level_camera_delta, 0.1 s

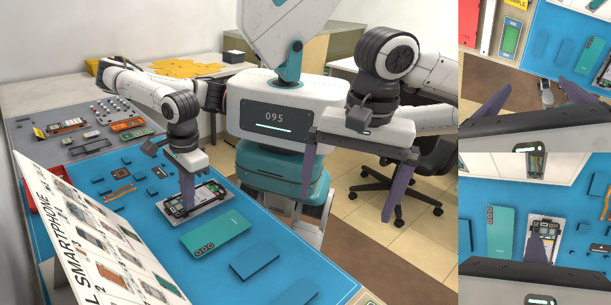R -98 479 543, 0 100 0, -61 0 80, 0. L 208 342 396, 0 100 0, -90 0 43, 128. Base. Camera 514, 0 52 86, 100 0 0

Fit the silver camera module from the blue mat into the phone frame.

R500514500500500500500 L500500500 B500500500
